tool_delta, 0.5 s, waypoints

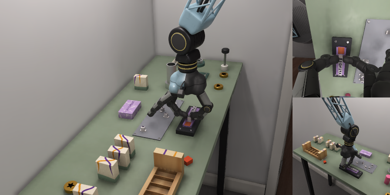R 106 570 890, 2 100 -1, -92 2 39, 8, tips 0 -18 158, 30 126 155, 0 14 160, -30 126 155. Camera 606, -3 48 88, 100 7 0

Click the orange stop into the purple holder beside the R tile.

R500500500500500500516t500493500i500499502m500508500r500499501
